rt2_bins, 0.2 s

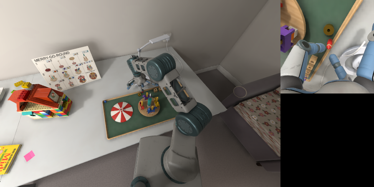R 567 232 811, 2 -24 -97, 100 9 0, 21, tips 0 -20 157, 123 0 138, 0 20 157, -124 0 138. Base. Head 8 55. Camera 11 173 1526, 57 8 -82, 14 -99 0

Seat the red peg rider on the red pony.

0 128 128 118 128 128 128 226 128 128 128 128 128 128 128 128 128 129 128 128 128 128 128 128 128
